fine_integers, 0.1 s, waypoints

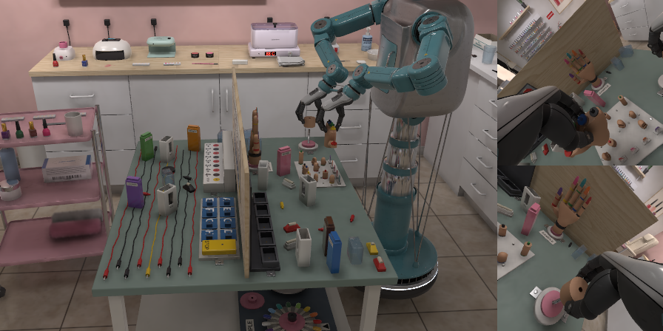R 406 -8 128, -1 0 -100, 100 1 -1, 39, tips 15 18 124, 21 73 125, 4 72 125. L 377 253 203, 0 0 -100, -100 0 0, 25, tips 14 -25 124, 21 -64 125, 4 -65 125. Base. Camera 764 1960 921, -5 -89 -45, -100 5 0
40641,-806,12809,-22103,-22231,54,3943,1472,1839,12402,2119,7314,12501,390,7250,12488,37703,25280,20250,-22184,22222,-12,2454,1399,-2491,12417,2060,-6428,12529,396,-6461,12501,0,0,0

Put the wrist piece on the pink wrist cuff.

40456,-749,12012,-22167,-22298,-76,2498,1526,3036,12205,2031,6550,12414,424,6938,12407,37672,25311,20310,-22180,22218,-5,992,1546,-4481,11850,2035,-5245,12148,451,-5665,12128,-11,5,-2
